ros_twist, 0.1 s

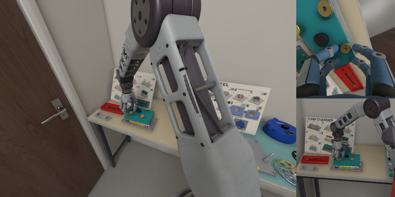R 836 117 100, 0 0 -100, -43 90 0, 31, tips 18 -23 147, 18 24 146, -18 21 146, -18 -21 146. Base. Head -18 33. Camera 297 162 541, 80 -26 -54, -31 -95 0

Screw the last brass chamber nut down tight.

twist: {linear: {x: -0.029, y: 0.024, z: 0.000}, angular: {x: 0.00, y: 0.00, z: 2.11}}
gripper: {position: 0.023}
thumb: {thumb_x: 0.000, thumb_y: 0.023, thumb_z: 0.000}
index: {index_x: 0.000, index_y: -0.024, index_z: -0.001}
middle: {middle_x: 0.000, middle_y: -0.021, middle_z: -0.001}
ring: {ring_x: 0.000, ring_y: 0.022, ring_z: -0.001}
cmd_vel: {linear: {x: 0.000, y: 0.000}, angular: {z: 0.00}}
head: {pan: 0.00, tilt: 0.00}
